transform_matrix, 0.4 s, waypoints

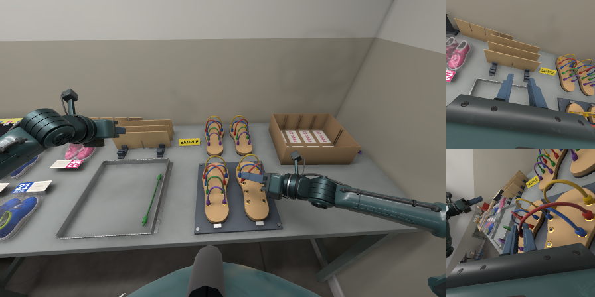R 464 -105 114, 56 78 -28, 50 -59 -64, 11. L 591 306 216, 80 -7 -60, -5 -100 5, 31. Base. Camera 113 -6 539, 75 -5 -66, -7 -100 0
right matrix: 0.665 0.499 0.555 0.464 -0.212 -0.586 0.782 -0.105 0.716 -0.638 -0.284 0.114; gripper: 0.011
left matrix: 0.603 -0.049 0.796 0.591 0.011 -0.997 -0.070 0.306 0.798 0.052 -0.601 0.216; gripper: 0.031
base: 0.000 0.000 0.000

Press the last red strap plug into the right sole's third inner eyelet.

right matrix: 0.411 0.681 0.605 0.453 0.239 -0.722 0.650 -0.130 0.880 -0.122 -0.460 0.082; gripper: 0.000
left matrix: 0.603 -0.049 0.796 0.591 0.011 -0.997 -0.070 0.306 0.798 0.051 -0.601 0.216
